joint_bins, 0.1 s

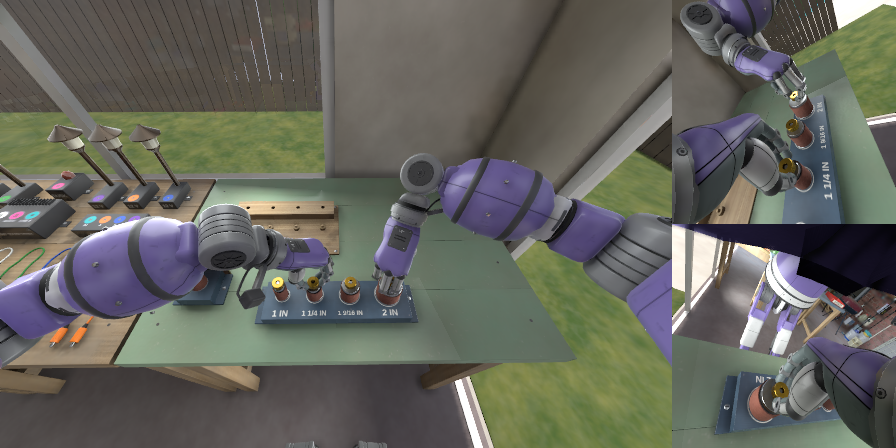R joints 87 40 -76 97 107 -94 -97, 379 -118 97, 1 0 -100, -89 46 0, 19, tips 14 30 124, 24 64 125, 6 63 125, -10 40 65. L joints 69 49 -66 129 55 -62 12, 377 50 96, 0 1 -100, -49 87 1, 19, tips 15 -30 124, 24 -64 125, 6 -64 125, -10 -40 65. Torso joints 463. Base. Head 0 48. Camera 150 0 529, 67 0 -74, 0 -100 0

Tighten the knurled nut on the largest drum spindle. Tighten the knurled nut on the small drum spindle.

122 141 133 141 124 152 162 5 128 129 128 128 128 128 128 128 128 128 128 128 135 123 127 112 164 121 70 6 128 127 128 128 128 128 128 128 128 128 128 128 127 128 128 128 128 128
